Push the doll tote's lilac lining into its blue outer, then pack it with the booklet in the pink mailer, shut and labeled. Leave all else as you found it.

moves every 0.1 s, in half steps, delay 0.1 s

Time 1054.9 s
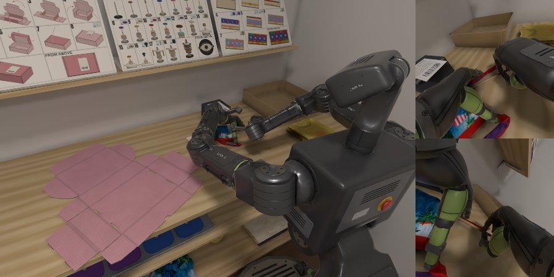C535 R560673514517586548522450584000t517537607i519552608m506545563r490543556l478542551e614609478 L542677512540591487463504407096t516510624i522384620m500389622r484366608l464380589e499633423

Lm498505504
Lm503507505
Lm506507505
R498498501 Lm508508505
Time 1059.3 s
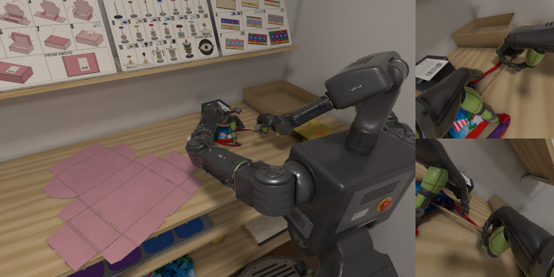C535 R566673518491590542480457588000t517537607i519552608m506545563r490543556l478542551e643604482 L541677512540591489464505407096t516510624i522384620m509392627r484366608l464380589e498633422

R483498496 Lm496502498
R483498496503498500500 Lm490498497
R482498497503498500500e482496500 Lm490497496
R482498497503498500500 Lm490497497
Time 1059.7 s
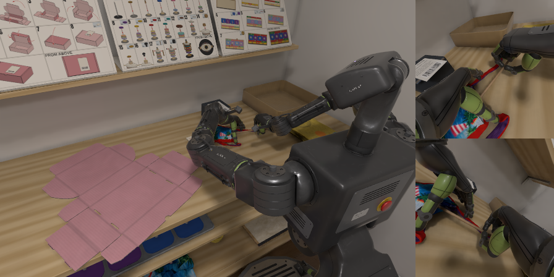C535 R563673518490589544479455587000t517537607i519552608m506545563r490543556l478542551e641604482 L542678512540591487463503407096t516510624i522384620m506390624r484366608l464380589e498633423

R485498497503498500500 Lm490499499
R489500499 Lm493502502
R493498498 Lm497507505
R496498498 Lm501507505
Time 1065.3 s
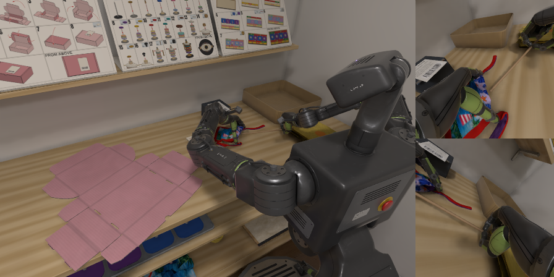C535 R594670514496595529490470595000t517537607i519552608m506545563r490543556l478542551e670601476 L542677512541591489463505407096t516510624i522384620m502390625r484366608l464380589e498633422

R504496483502512499500 Lm506508504
R508496475500518497500 Lm505508502
R508496472499522496500 Lm502507500
R507498474499524496500 Lm497503498
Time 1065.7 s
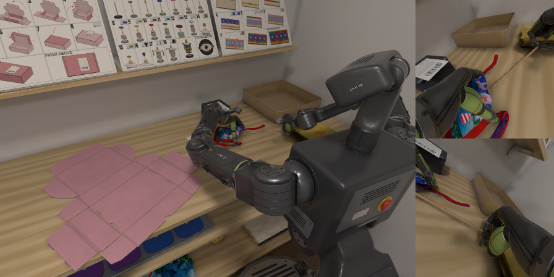C535 R596670510502595530501470595000t517537607i519552608m506545563r490543556l478542551e666602478 L541677513540591489464504407096t516510624i522384620m509392627r484366608l464380589e498633422

R500502479500522497500 Lm493499497
R491504486499518498500 Lm490499497
R485504492499514498500 Lm490499498
R481504495500510500500e462500508 Lm490501500
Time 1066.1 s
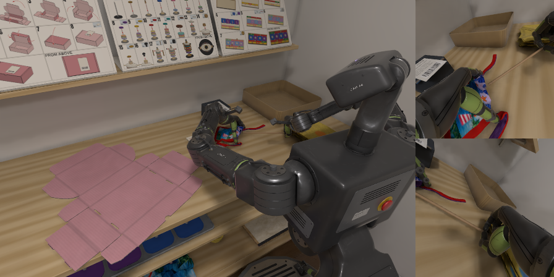C535 R596670507507595529513470595000t517537607i519552608m506545563r490543556l478542551e660603479 L542678512540591487463503407096t516510624i522384620m503389623r484366608l464380589e499633423

R479502497500506500500 Lm492502503
R479500500502504499500 Lm496507505
R479500500500504500500 Lm500508505
R479500500500504500500t500511496i504484484 Lm503508505
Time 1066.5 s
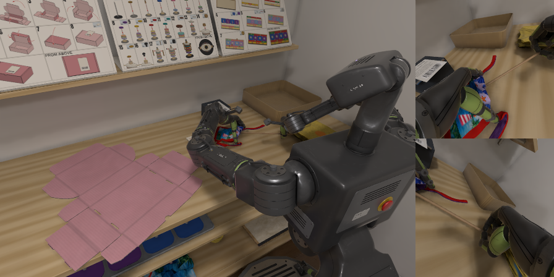C535 R591671506508595529518470594000t517537607i519552608m506545563r490543556l478542551e653603481 L542677512541591489463505407096t516510624i522384620m501390625r484366608l464380589e498633422

R479500500500504500500 Lm505508504
R479500497500504500500 Lm505507502
R480500498502504499500 Lm503506500
R480500498504504499500 Lm500502498
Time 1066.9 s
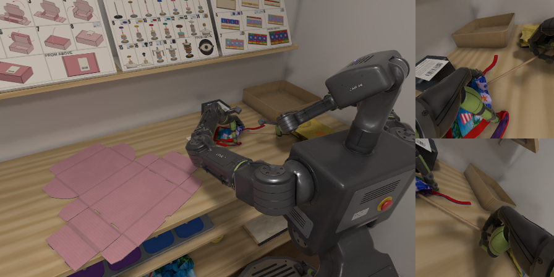C535 R586672506510595529521470593000t517537607i519552608m506545563r490543556l478542551e646604482 L541677512541591489464505407096t516510624i522384620m508392627r484366608l464380589e498633422

R479500500504504499500 Lm495498497
R479500500 Lm491498496
R480500498503502500500 Lm490499497
R482500500504504499500e467498499 Lm490500499
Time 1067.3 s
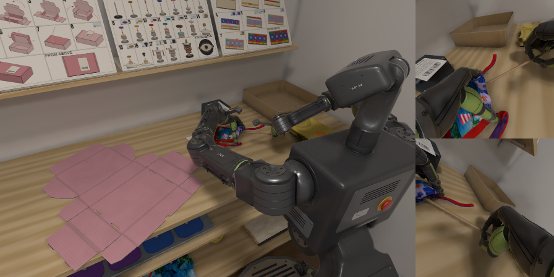C535 R582672506511594531523467592000t517537607i519552608m506545563r490543556l478542551e640606482 L542678512540591487463503407096t516510624i522384620m502389622r484366608l464380589e499633423

R484498500e476498499 Lm492502503
R488498502502502499500e483500499 Lm497508505
R496500501e492502499 Lm500507505
Lm504507505
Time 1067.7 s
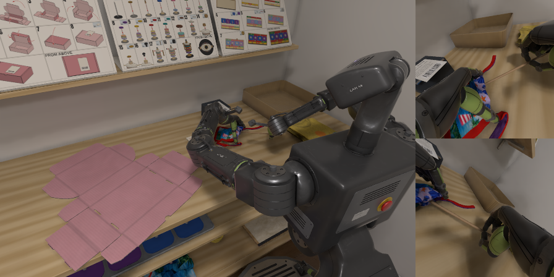C535 R579672507512594532524465591000t517537607i519552608m506545563r490543556l478542551e636606482 L542677512541591489463505407096t516510624i522384620m501390624r484366608l464380589e498634422

Lm506508505
Lm506508504
Lm504507501
Lm500504499
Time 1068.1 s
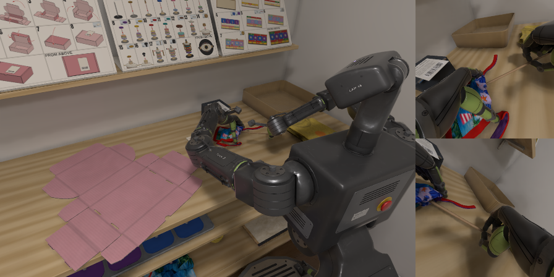C535 R579672507512594532524465591000t517537607i519552608m506545563r490543556l478542551e636605482 L541677512541591489464505407096t517510624i522384620m508391628r484366608l464380589e498633422

Lm495498497
R499498498 Lm490497496
R497498500 Lm490497496
R494498500503500500500 Lm490499497
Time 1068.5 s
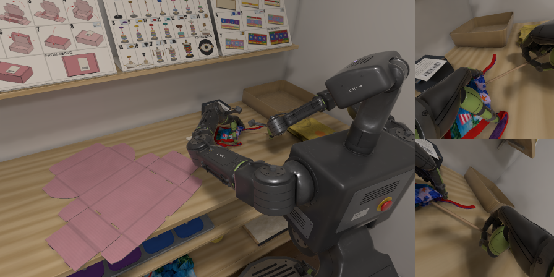C535 R579672507512594532524465591000t517537607i519552608m506545563r490543556l478542551e636605482 L542678512540591487463503407096t516510624i522384620m504388623r484366608l464380589e498633422

R490498501504502499500 Lm492503501
R484498503504502499500 Lm496506505
R478498505506502498500 Lm500507505
R477500507506502498500 Lm504507505
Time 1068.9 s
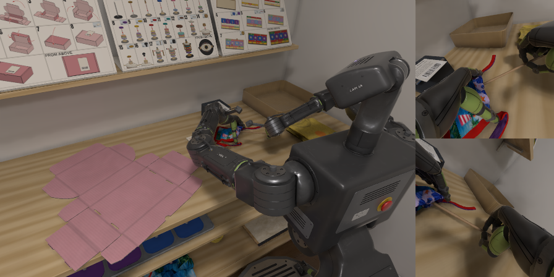C535 R576672508513592536525462589000t517537607i519552608m506545563r490543556l478542551e631606481 L542677512540591488463505407096t516510624i522384620m500388624r484366608l464380589e498633422

R477500507506502498500 Lm507508505
R477500507506502498500 Lm508509505
R480500507507502499500 Lm507511503
R482500507507500499500 Lm501511501
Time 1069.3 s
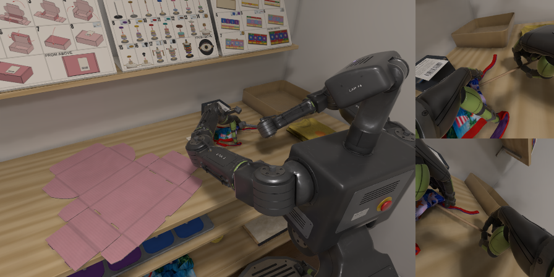C535 R570672509516590540526458587000t517537607i519552608m506545563r490543556l478542551e625608481 L541678512541591489464504407096t517510624i523384620m510391627r484366608l464380589e498633422

R481500505507500499500 Lm495504499
R481502505507500499500 Lm490499497
R482500507507500499500 Lm490497496
R482500507 Lm490497496
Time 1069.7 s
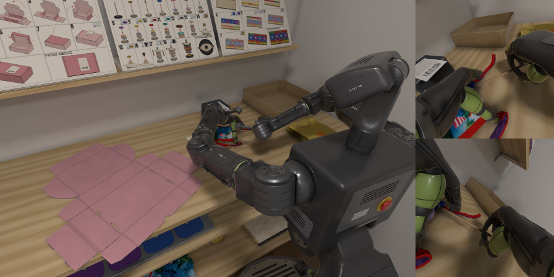C535 R567672511516588544526453584000t517537607i519552608m506545563r490543556l478542551e620610480 L542678512540591487463504407096t516510624i522384620m505390624r484366608l464380589e498633423

R484500506503500500500 Lm489499498
R484500506503500500500 Lm492501501
R484498506e479498494 Lm497507505
R485498507502500499500 Lm502507505
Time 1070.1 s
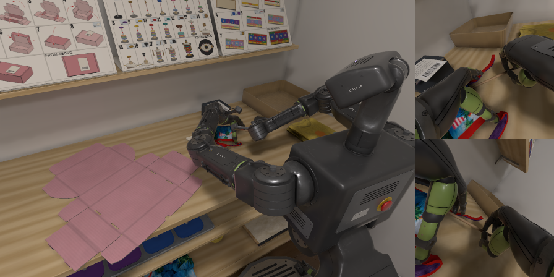C535 R563673512517587546525451584000t517537607i519552608m506545563r490543556l478542551e618610479 L542677512540591488463504407096t516510624i522384620m499388622r484366608l464380589e499633423

R485498507 Lm507507505
R485500504503500500500 Lm509508505
R488498505503500500500 Lm509509504
R493498504 Lm505509503
